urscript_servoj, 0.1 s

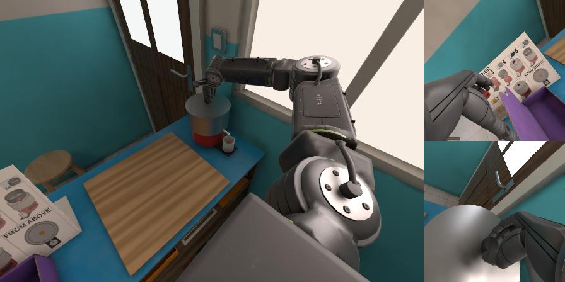R joints 103 72 -115 82 65 -52 53, 567 -527 238, 1 -1 -100, 85 -53 1, 24, tips 13 20 104, 18 58 106, 3 57 105, -11 51 102, -23 53 92. L joints 129 87 -112 125 78 -73 40, 451 346 364, 0 0 -100, -100 0 0, 81, tips 13 10 103, 18 -89 104, 3 -90 105, -11 -90 102, -24 -88 86. Torso joints 817. Base. Head -47 47. Camera 108 -59 666, 46 -50 -73, -73 -68 0
servoj([1.7958, 1.2645, -2.0007, 1.4306, 1.1376, -0.9078, 0.9300]) # right
rq_move(178) # right
set_thumb([0.013, 0.020, 0.104]) # right
set_index([0.018, 0.058, 0.106]) # right
set_middle([0.003, 0.057, 0.105]) # right
set_ring([-0.011, 0.051, 0.102]) # right
set_little([-0.023, 0.053, 0.092]) # right
servoj([2.2429, 1.5107, -1.9622, 2.1774, 1.3580, -1.2719, 0.6989]) # left
rq_move(0) # left
set_thumb([0.013, 0.010, 0.103]) # left
set_index([0.018, -0.089, 0.104]) # left
set_middle([0.003, -0.090, 0.105]) # left
set_ring([-0.011, -0.090, 0.102]) # left
set_little([-0.024, -0.088, 0.086]) # left
set_torso([0.817])
set_base([0.000, 0.000, 0.0000])
set_head([-0.8210, 0.8197])

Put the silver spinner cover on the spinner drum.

servoj([1.7991, 1.2676, -1.9986, 1.4353, 1.1380, -0.9140, 0.9283]) # right
rq_move(173) # right
set_thumb([0.013, 0.019, 0.104]) # right
set_index([0.018, 0.060, 0.106]) # right
set_middle([0.003, 0.059, 0.105]) # right
set_ring([-0.011, 0.052, 0.102]) # right
set_little([-0.023, 0.054, 0.092]) # right
set_base([0.000, 0.000, 0.0002])
